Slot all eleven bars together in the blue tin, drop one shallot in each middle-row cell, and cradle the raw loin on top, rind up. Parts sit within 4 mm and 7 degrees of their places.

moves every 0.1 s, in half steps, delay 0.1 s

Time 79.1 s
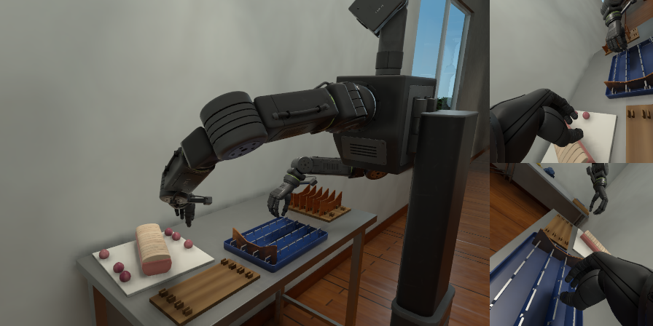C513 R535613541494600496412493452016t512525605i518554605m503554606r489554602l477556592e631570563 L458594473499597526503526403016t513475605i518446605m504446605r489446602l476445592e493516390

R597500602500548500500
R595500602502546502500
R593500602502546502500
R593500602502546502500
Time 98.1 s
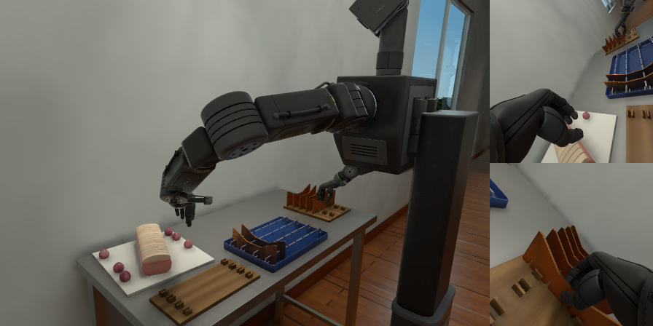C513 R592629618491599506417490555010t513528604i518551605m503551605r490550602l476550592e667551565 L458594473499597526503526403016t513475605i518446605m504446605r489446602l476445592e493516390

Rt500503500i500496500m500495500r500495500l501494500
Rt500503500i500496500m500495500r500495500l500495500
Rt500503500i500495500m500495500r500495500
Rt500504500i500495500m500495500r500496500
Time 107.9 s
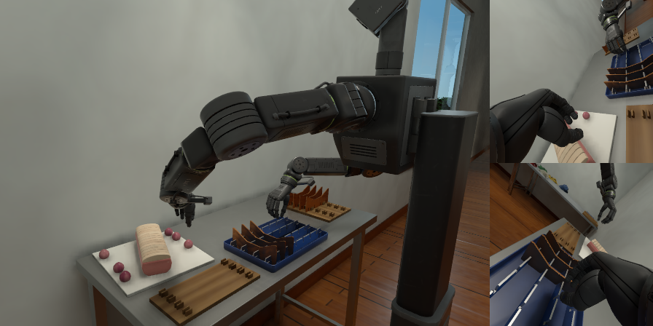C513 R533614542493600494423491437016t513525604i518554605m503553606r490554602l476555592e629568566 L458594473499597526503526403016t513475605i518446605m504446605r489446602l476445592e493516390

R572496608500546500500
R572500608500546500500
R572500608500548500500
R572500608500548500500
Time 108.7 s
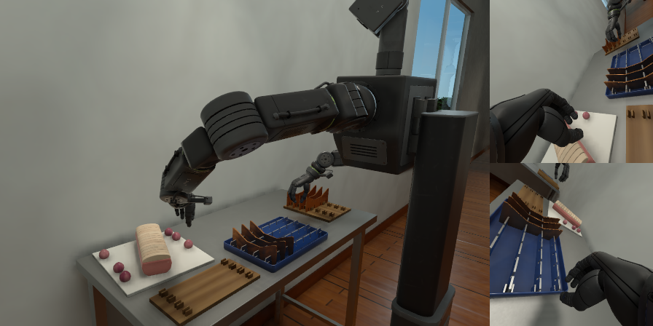C513 R557613579491600498401491488016t513525604i518554605m503553606r490554602l476555592e656555570 L458594473499597526503526403016t513475605i518446605m504446605r489446602l476445592e493516390

R571500606502546502500
R572500608502546500500e536472495
R571500606500546500500
R571502606500548500500
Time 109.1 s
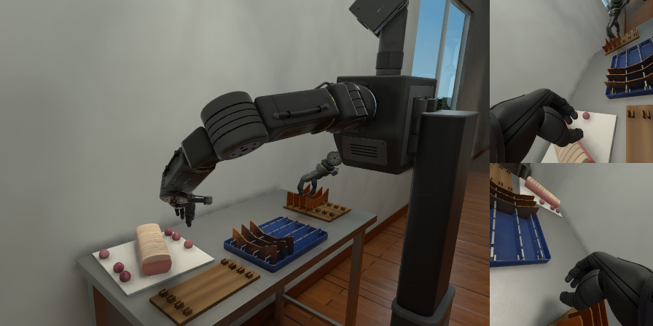C513 R569613598490599501402490515016t513525604i518554605m503553606r490554602l476555592e663549569 L458594473499597526503526403016t513475605i518446605m504446605r489446602l476445592e492516390

R569508604500548500500
R569516604502546500500
R565524597502544500500
R551534574502536500500
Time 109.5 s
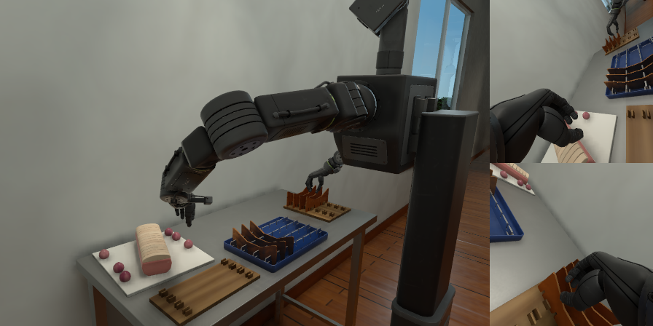C513 R581615616490599503410490542016t513525604i518554605m503553606r490554602l476555592e665548569 L458594473499597526503526403016t513475605i518446605m504446605r489446602l476445592e492516390

R532538547502526500500
R516530523
R507516507
hold
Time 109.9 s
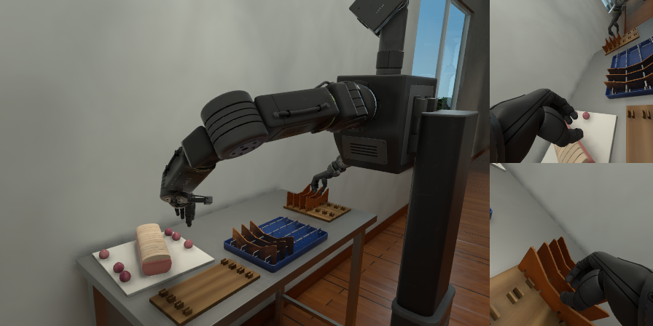C513 R586621625491599505417489554016t513525604i518554605m503553606r490554602l476555592e663551568 L458594473499597526503526403016t513475605i518446605m504446605r489446602l476445592e492516390

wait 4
R500500498
hold
hold
hold
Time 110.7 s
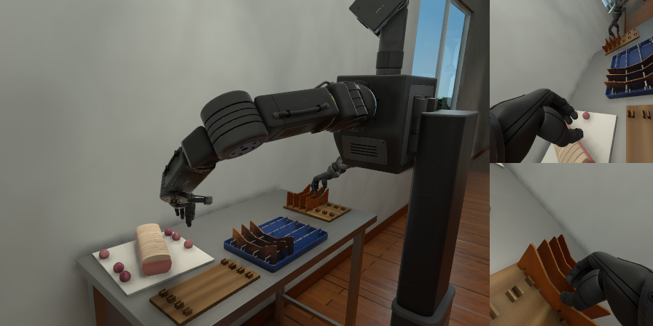C513 R586621625491599505417489554016t513525604i518554605m503553606r490554602l476555592e663551568 L458594473499597526503526403016t513475605i518446605m504446605r489446602l476445592e492516390

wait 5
R502512498500502500500
R502526496
R500540496
R500542498
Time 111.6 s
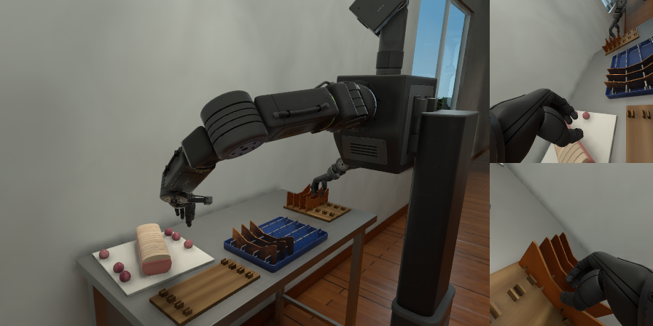C513 R586625624491599505417490555016t513525604i518554605m503553606r490554602l476555592e662553567 L458594473499597526503526403016t513475605i518446605m504446605r489446602l476445592e492516390

R502532500
hold
R502504500
Rt500503500i500497500m500496500r500497500l500496500
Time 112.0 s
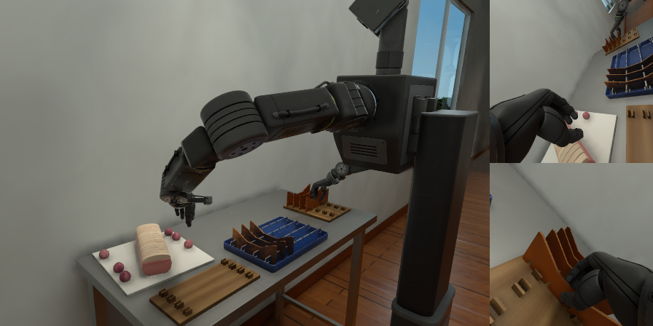C513 R586629625491599505417490555016t513525604i518554605m503553606r490554602l476555592e660555566 L458594473499597526503526403016t513475605i518446605m504446605r489446602l476445592e492516390

Rt500505500i500495500m500494500r500495500l500494500
Ri500495500l501494500
Rt500504500i500495500m500494499r500495500l501493499
Rt500504500i500495500m500494500r500495500l500494499
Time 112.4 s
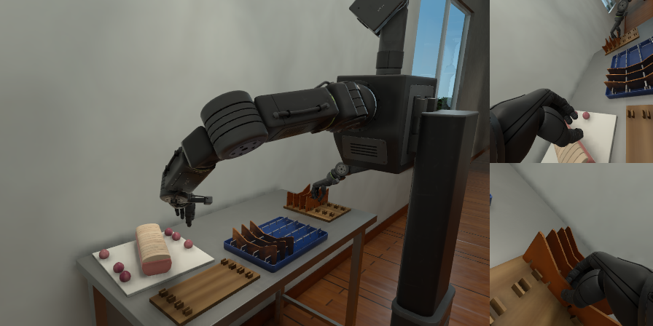C513 R586629625491599505417490555006t513530604i518549605m503547605r490549602l477549592e660555566 L458594473499597526503526403016t513475605i518446605m504446605r489446602l476445592e492516390

Rt500504500i500495500m500494500r500495500
Rt500503500i500494500r500495500
Rt500503499i500498499m501499499r500494500l500496500
R502500498t501508497i500496498m501499498
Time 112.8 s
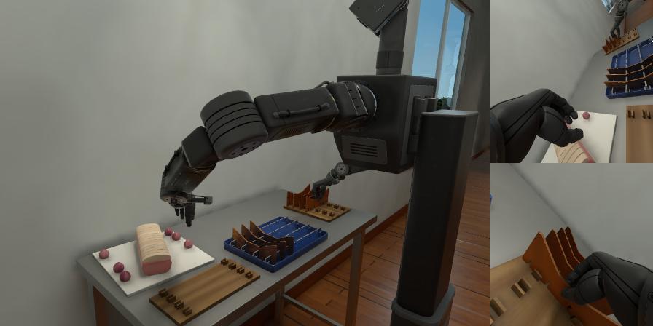C513 R586629625491599506417489555001t513531605i518545606m503543606r490543602l476544591e660555566 L458594473499597526503526403016t513475605i518446605m504446605r489446602l476445592e492516390

Rt501512495i499496497m501499498
R502496498t501511496r500498499l501499500
R502478498i499494498m500496499l501499500
R502456500i500493498r501497499
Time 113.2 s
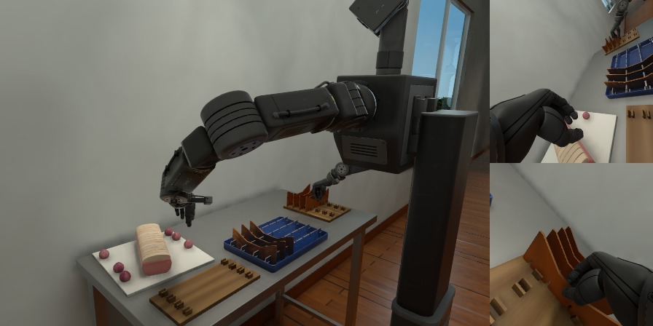C513 R586628624491599505417490555000t513533604i517546605m504544605r489541603l477541591e660555566 L458594473499597526503526403016t513475605i518446605m504446605r489446602l476445592e492516390

R502428500
R502408500
R502408498
R502422498
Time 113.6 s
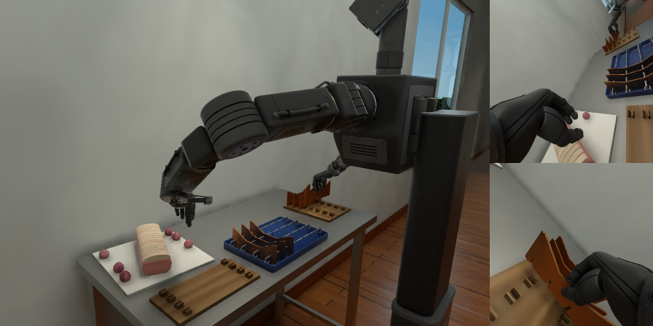C513 R586615625491599506417489555000t514532604i518546606m503543606r490540602l477540591e666548568 L458594473499597526503526403016t513475605i518446605m504446605r489446602l476445592e492516390

R500452498
R500476498
hold
hold
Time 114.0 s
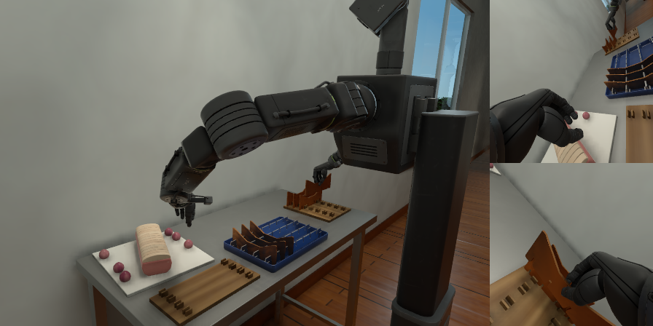C513 R586609624491599505417490555000t514532604i518546606m503543606r490540602l477540591e667544569 L458594473499597526503526403016t513475605i518446605m504446605r489446602l476445592e492516390

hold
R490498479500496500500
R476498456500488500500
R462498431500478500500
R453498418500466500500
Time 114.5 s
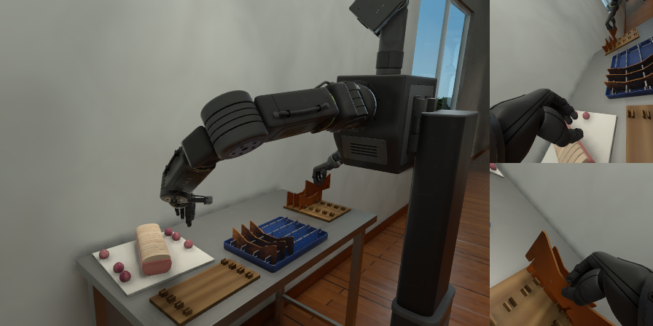C513 R583609620491599505415490552000t514532604i518546606m503543606r490540602l477540591e667545569 L458594473499597526503526403016t513475605i518446605m504446605r489446602l476445592e492516390

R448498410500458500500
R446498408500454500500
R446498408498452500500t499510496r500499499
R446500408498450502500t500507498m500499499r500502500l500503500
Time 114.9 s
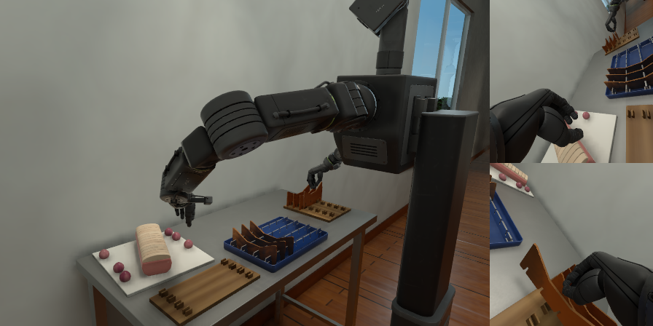C513 R574609605491599504405490530000t513536603i518544605m504541605r490539602l477540591e665546570 L458594473499597526503526403016t513475605i518446605m504446605r489446602l476445592e492516390

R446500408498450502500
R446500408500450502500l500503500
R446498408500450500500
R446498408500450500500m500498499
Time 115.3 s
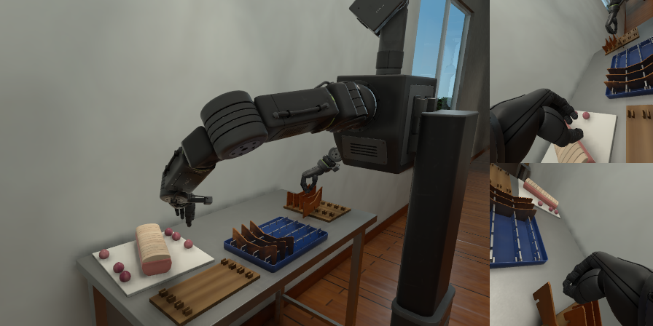C513 R565609590489599500401489501000t513537603i518544605m503541604r490541602l477543591e660550570 L458594473499597526503526403016t513475605i518446605m504446605r489446602l476445592e492516390

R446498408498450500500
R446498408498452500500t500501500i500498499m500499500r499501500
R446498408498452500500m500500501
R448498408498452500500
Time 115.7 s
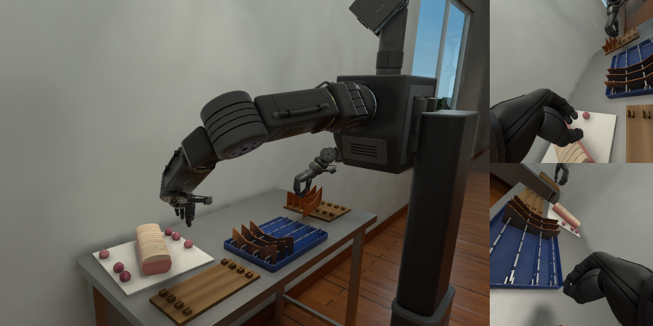C513 R555609574490599497404490473000t513536604i518544605m503541605r490541602l477544591e652556571 L458594473499597526503526403016t513475605i518446605m504446605r489446602l476445592e492516390

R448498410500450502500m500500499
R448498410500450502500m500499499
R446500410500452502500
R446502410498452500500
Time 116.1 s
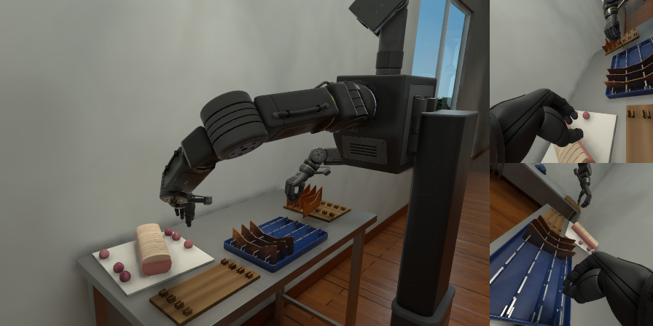C513 R546609559491599495416490446000t513536604i518544605m503541605r489542602l477544591e640562570 L458594473499597526503526403016t513475605i518446605m504446605r489446602l476445592e492516390

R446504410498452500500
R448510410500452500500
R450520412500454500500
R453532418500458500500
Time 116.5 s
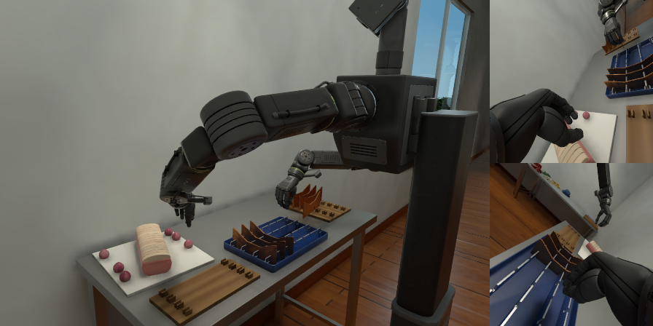C513 R536611543493599492435490425000t513536604i518544605m503541605r489542602l477544591e624567568 L458594473499597526503526403016t513475605i518446605m504446605r489446602l476445592e492516390

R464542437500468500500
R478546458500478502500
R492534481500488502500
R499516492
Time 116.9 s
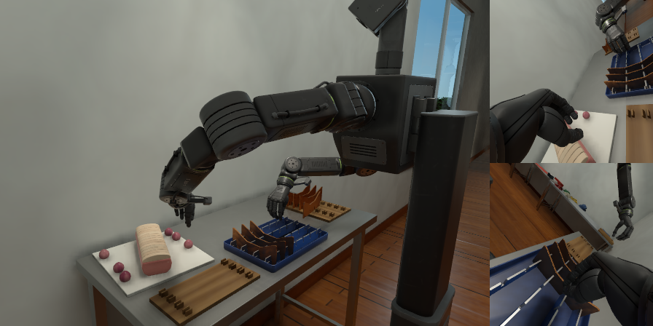C513 R530618533495599491450490414000t513536604i518544605m503541605r489542602l477544591e615570563 L458594473499597526503526403016t513475605i518446605m504446605r489446602l476445592e492516390

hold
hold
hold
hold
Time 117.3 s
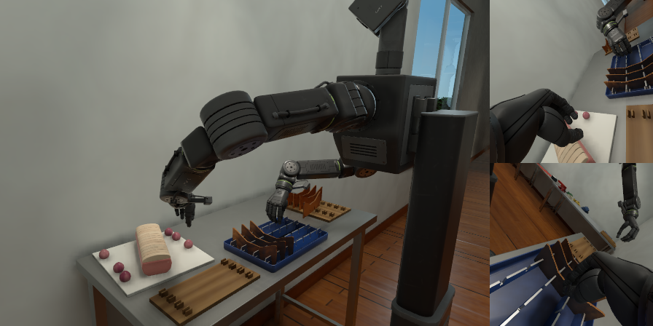C513 R530619532495599491451489413000t513536604i518544605m503541605r489542602l477544591e614570563 L458594473499597526503526403016t513475605i518446605m504446605r489446602l476445592e493516390

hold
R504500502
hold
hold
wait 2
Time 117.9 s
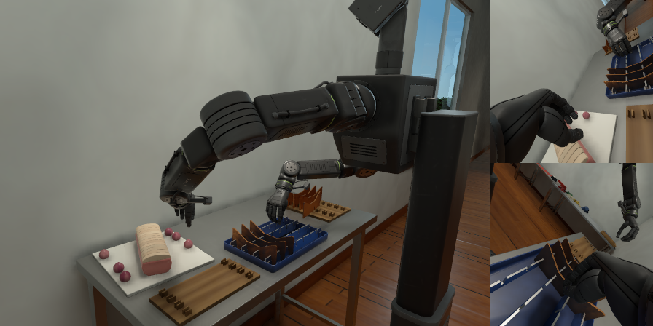C513 R530619532495599491451489413000t513536604i518544605m503541605r489542602l477544591e615570563 L458594473499597526503526403016t513475605i518446605m504446605r489446602l476445592e492516390

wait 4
R509482511500506500500
R518466527500514500500t500499500i499500500m500502500r500502500l499503501
R532460547500524500500t500494500i500505500m500508500r500508500l500506501
R542468565500534500500t500490500i500509500m500512501r500510500l500510500
R551480576498542500500
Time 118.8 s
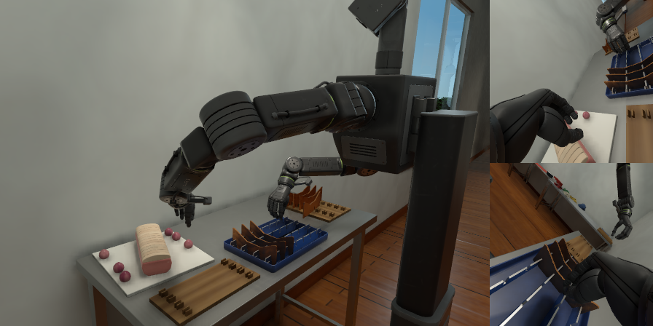C513 R533614537494599492444490418000t513533604i518546605m503545605r489546602l477547592e622568567 L458594473499597526503526403016t513475605i518446605m504446605r489446602l476445592e492516390

R553488582498544500500r500506500
R553492582500546500500t500497501m500502500l500504500
R551496582500546500500
R551500582500546500500
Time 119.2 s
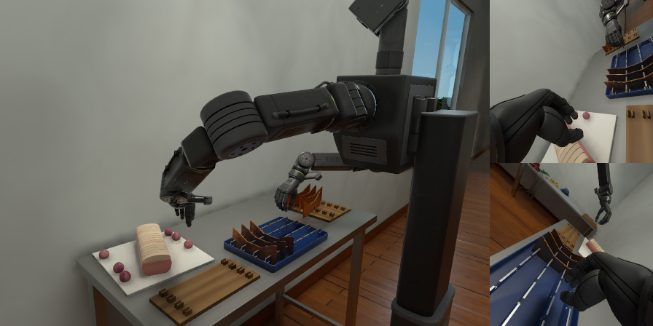C513 R541612551492599493424489436015t513525604i518553605m503553606r489553602l477555592e636564569 L458594473499597526503526403016t513475605i518446605m504446605r489446602l476445592e492516390

R553502582500546500500
R553502582500544500500
R553502582502546500500
R553502582502546500500
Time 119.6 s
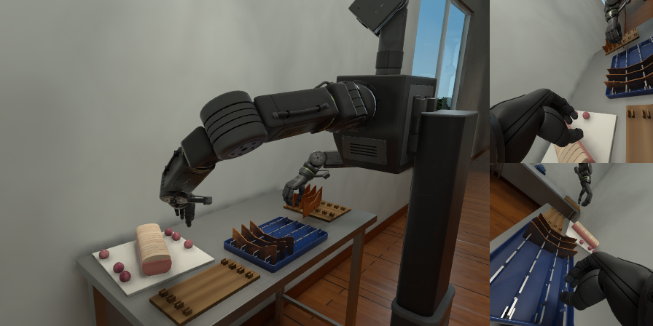C513 R550612566490599495410489459016t513525605i518553605m503553605r489554602l477556592e648559570 L458594473499597526503526403016t513475605i518446605m504446605r489446602l476445592e492516390

R553502582502546500500
R553502582500544500500
R553502582500544500500
R553502582500546500500
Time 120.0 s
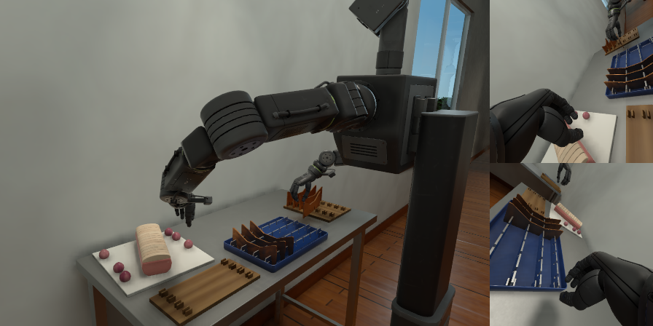C513 R558613580489599498402489484016t513525605i518553605m503553605r489554602l477556592e657554570 L458594473499597526503526403016t513475605i518446605m504446605r489446602l476445592e492516390

R551504582502546500500
R551506582500546500500
R551510580500546500500
R551518580500544500500
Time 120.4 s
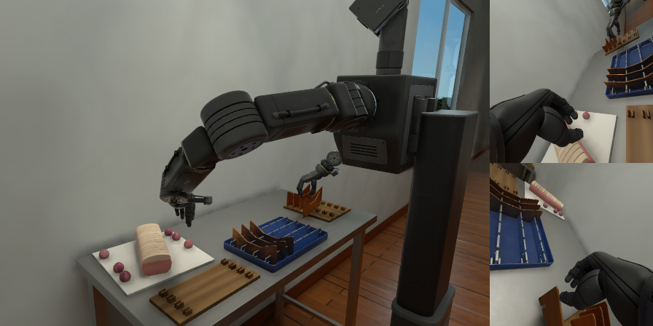C513 R567614594489599500401489512016t513525605i518553605m503553605r489554602l477556592e662551569 L458594473499597526503526403016t513475605i518446605m504446605r489446602l476445592e492516390

R549526574502542500500
R539534559502534500500
R528538540502526498500
R516528521
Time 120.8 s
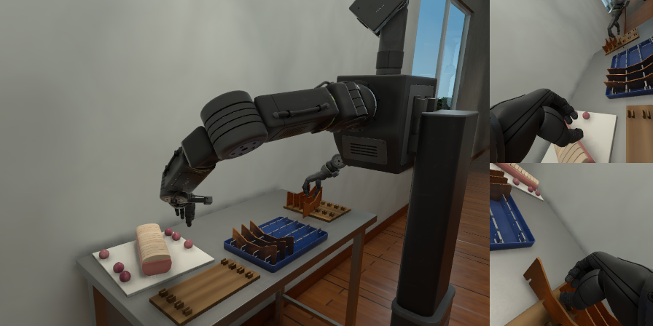C513 R574618606489599503407489534016t513525605i518553605m503553605r489554602l477556592e663552567 L458594473499597526503526403016t513475605i518446605m504446605r489446602l476445592e492516390

hold
hold
hold
hold
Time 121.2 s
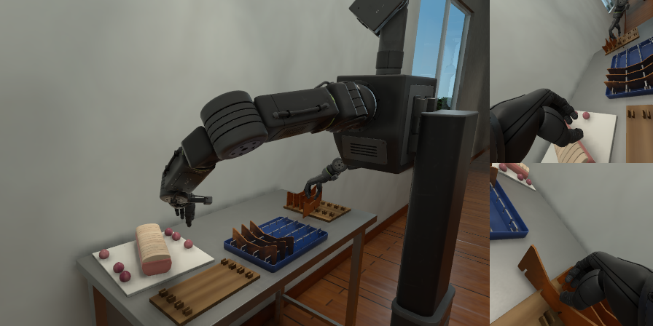C513 R576621608491599504408490538016t513525605i518553605m503553605r489554602l477556592e663553566 L458594473499597526503526403016t513475605i518446605m504446605r489446602l476445592e492516390

hold
hold
R500500498
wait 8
R504506500500502502500
R506514501
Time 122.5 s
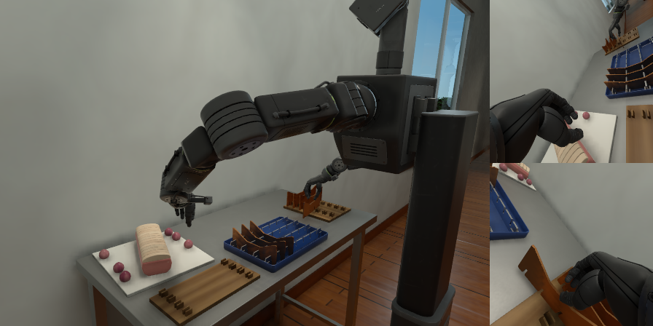C513 R576621608490599504408490538016t513525605i518553605m503553605r489554602l477556592e663553566 L458594473499597526503526403016t513475605i518446605m504446605r489446602l476445592e492516390

R506522501
R506528501500502500500
R504532500
R502534500
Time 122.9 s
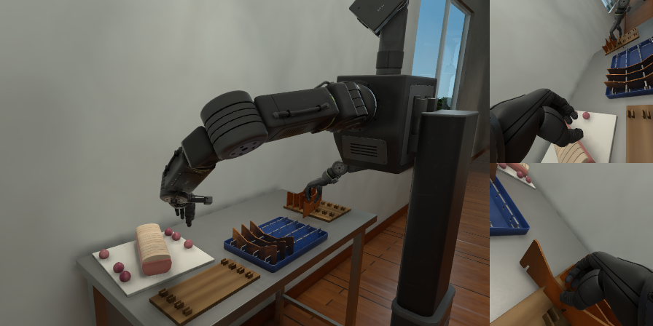C513 R576626609490599504409489539016t513525605i518553605m503553605r489554602l477556592e662555565 L458594473499597526503526403016t513475605i518446605m504446605r489446602l476445592e492516390

R502524500
hold
R502502500
Rt500505500i500498501m500497500r500498500l500497500
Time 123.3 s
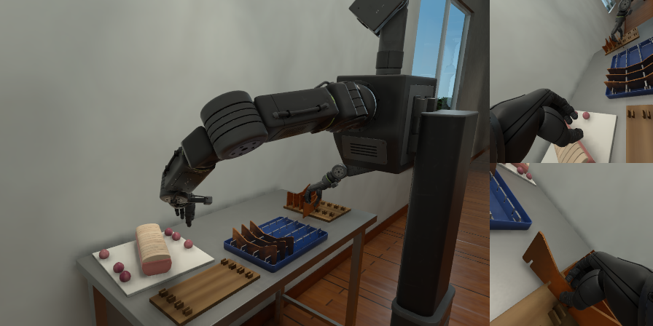C513 R576629609490599504409489539016t513525605i518553605m503553605r489554602l477556592e660557565 L458594473499597526503526403016t513475605i518446605m504446605r489446602l476445592e492516390

Rt500507500i500496501m500494500r500495500l500495500
Ri500495500l500495500
Rt500506500i500493500m500494500r500495500l500495500
Rt500506500i500493500m500494500r500495500l500495500
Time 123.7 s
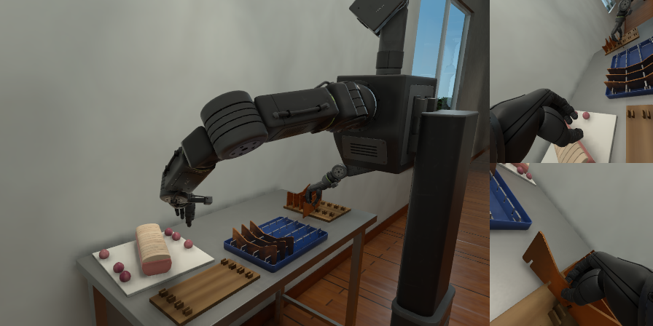C513 R576629609490599504409489539004t513531605i518549606m503547606r489549602l477551592e660557565 L458594473499597526503526403016t513475605i518446605m504446605r489446602l476445592e492516390

Rt500506500i500493500m500494500r500495500l500495500
Rt500504498i499496498m500499499r500493500l500493500
Rt501510496i499495497
R502496498t501513494i499495497m501499498
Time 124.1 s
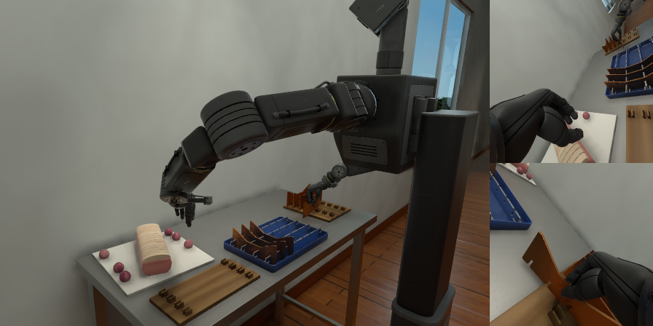C513 R576629609490599504409489539001t513532605i518546606m503545605r489542602l476543592e660557565 L458594473499597526503526403016t513475605i518446605m504446605r489446602l476445592e492516390

R502478500t501512495r501498499
R502456500t501512496i500492497m500497499r501498499l500498500
R502428498t500511496i499491497
R502410498m500497499
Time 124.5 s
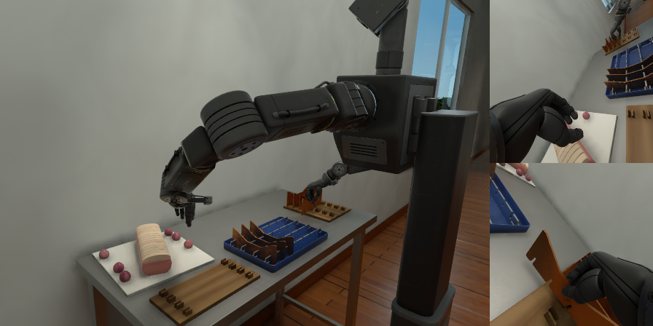C513 R576623609490599504409489540000t513534605i518547606m503545605r489542602l476541592e663554565 L458594473499597526503526403016t513475605i518446605m504446605r489446602l476445592e492516390

R502408498
R502422498
R502452498
hold
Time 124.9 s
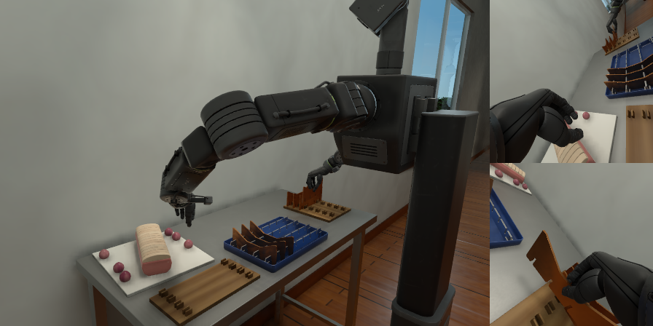C513 R576610608490599504409489540000t513534605i517547606m503545605r489541602l476540592e667547568 L458594473499597526503526403016t513475605i518446605m504446605r489446602l476445592e492516390

R500492500
hold
hold
hold
R490500479500496500500
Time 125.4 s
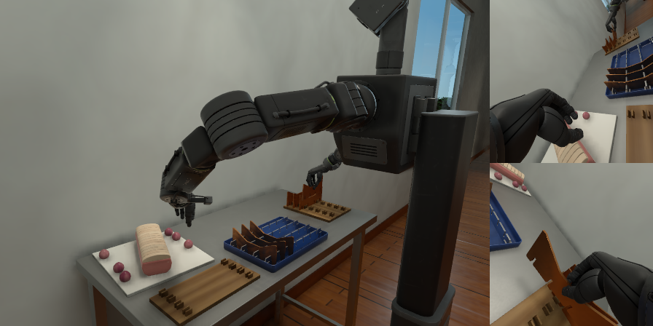C513 R576609609490599504409489539000t513534605i517547606m503545605r489541602l476540592e667547568 L458594473499597526503526403016t513475605i518446605m504446605r489446602l476445592e492516390

R478502458500490500500
R464504437500478500500
R458506427500468500500
R455508422500460500500
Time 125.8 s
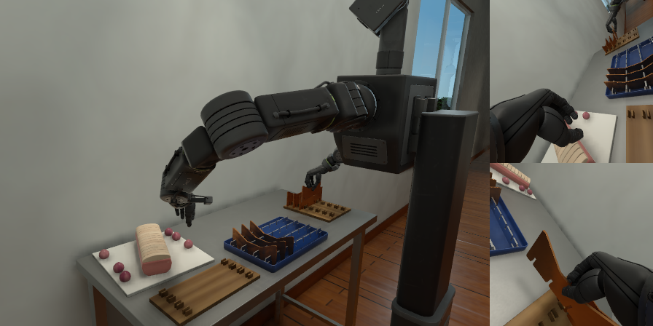C513 R572610602490599503406490532000t513534605i517547606m503545605r489541602l476540592e665549568 L458594473499597526503526403016t513475605i518446605m504446605r489446602l476445592e492516390

R453508422500456500500
R455506420500452500500
R455506422500452500500
R455506422500450500500
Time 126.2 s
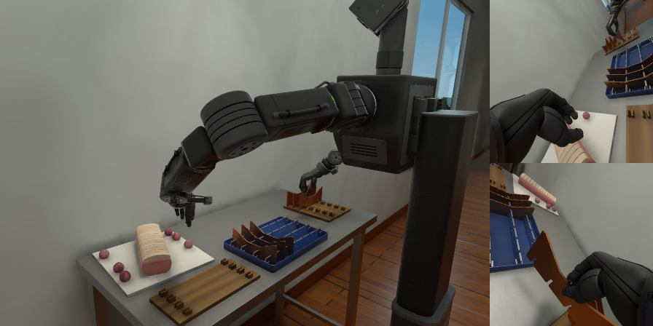C513 R564611588490600501401490507000t513534605i517547606m503545605r489541602l476540592e660552569 L458594473499597526503526403016t513475605i518446605m504446605r489446602l476445592e492516390

R455506422500452500500
R453506422500452500500
R453506422500452500500
R453506422500452500500
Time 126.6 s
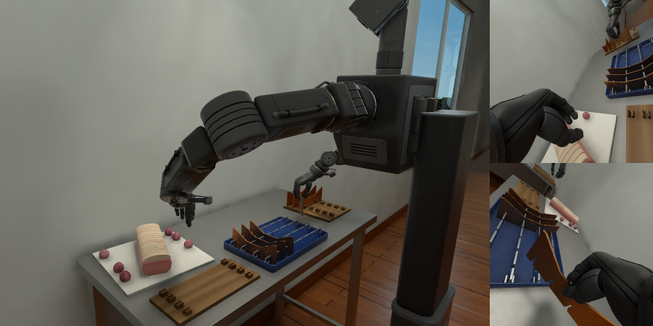C513 R556613575491600499403490478000t513534605i517547606m503545605r489541602l476540592e652557570 L458594473499597526503526403016t513475605i518446605m504446605r489446602l476445592e492516390

R455506422500452500500
R455506422500452500500
R455506422500452500500
R455506422498452500500
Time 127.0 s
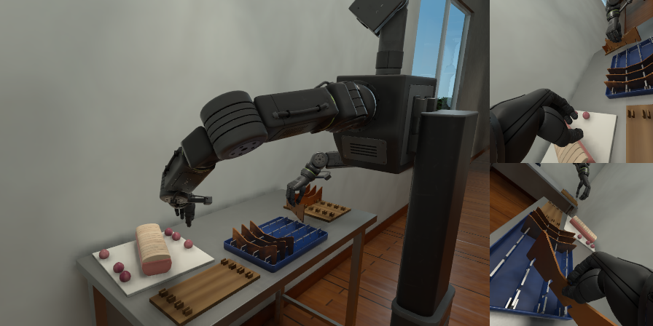C513 R547614561492600496413491452000t513534605i517547606m503545605r489541602l476540592e642562570 L458594473499597526503526403016t513475605i518446605m504446605r489446602l476445592e492516390

R455506422500452500500
R455506422500452498500
R455506422500452498500
R453508422500454500500
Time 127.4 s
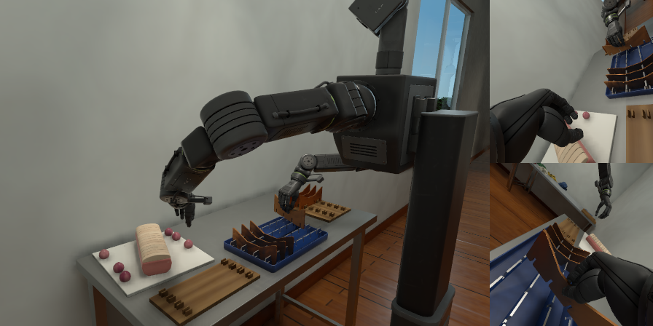C513 R539616548494600494430492429000t513534605i517547606m503545605r489541602l476540592e628566568 L458594473499597526503526403016t513475605i518446605m504446605r489446602l476445592e492516390

R455510426500460500500
R462514433500470500500t499511496i500492497m500499499
R471514446500480500500
R483510467
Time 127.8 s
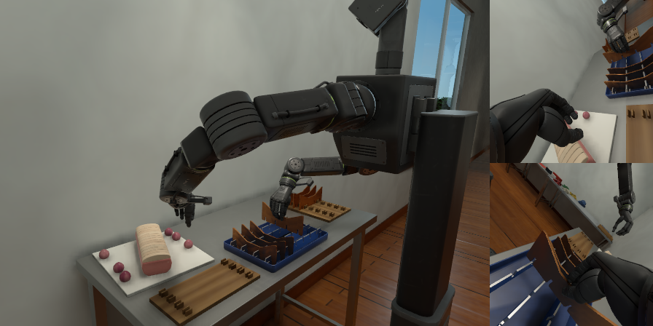C513 R532618535496600493448492415000t513534605i517547606m503545605r489541602l476540592e616569564 L458594473499597526503526403016t513475605i518446605m504446605r489446602l476445592e492516390

hold
hold
hold
hold
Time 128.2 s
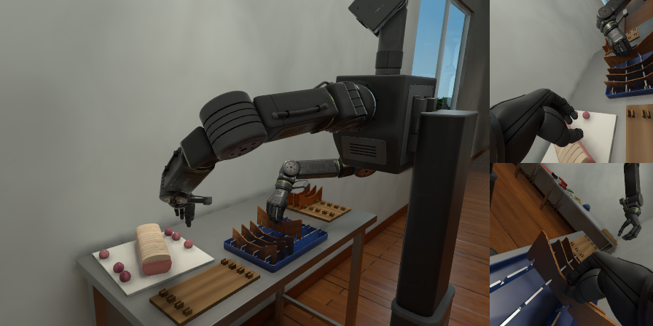C513 R530619532496600493451492413000t513534605i517547606m503545605r489542602l476540592e614569564 L458594473499597526503526403016t513475605i518446605m504446605r489446602l476445592e493516390

hold
R504498502
hold
hold
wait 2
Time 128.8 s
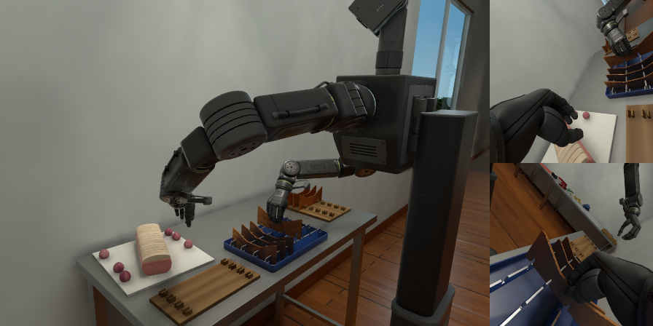C513 R530619533496600493451492413000t513534605i517547606m503545605r489542602l476540592e614569564 L458594473499597526503526403016t513475605i518446605m504446605r489446602l476445592e492516390

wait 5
R504504500
R504510500
R504516500
R502518500502502500500
R502522500m500499500
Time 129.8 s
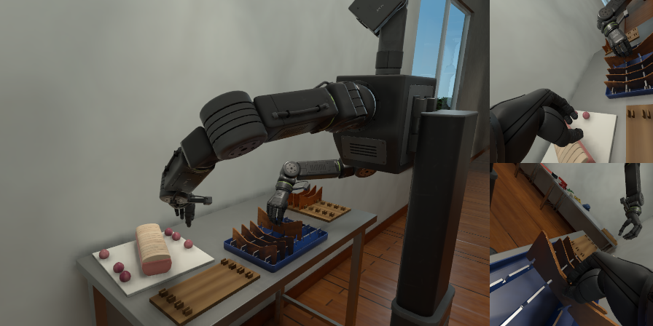C513 R530621533496600493450492414000t513534605i517547606m503545605r489542602l476540592e614570563 L458594473499597526503526403016t513475605i518446605m504446605r489446602l476445592e493516390

R502522500
R504516500500500500500
hold
hold
